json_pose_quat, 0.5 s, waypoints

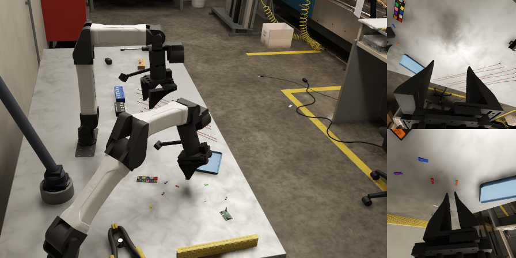R 423 34 31, 28 -17 -94, 43 90 -4, 14. L 294 281 182, 4 -5 -100, -27 96 -6, 75. Camera 275 -1005 865, 13 84 -53, 99 -12 5
{"right": {"position": [0.423, 0.034, 0.031], "rotation": [0.160, 0.214, 0.962, -0.055], "gripper": 0.014}, "left": {"position": [0.294, 0.281, 0.182], "rotation": [0.015, -0.136, 0.990, -0.028], "gripper": 0.075}}

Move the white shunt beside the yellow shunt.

{"right": {"position": [0.462, -0.054, 0.055], "rotation": [0.118, -0.157, 0.981, 0.009]}, "left": {"position": [0.294, 0.282, 0.181], "rotation": [0.014, -0.135, 0.990, -0.026]}}
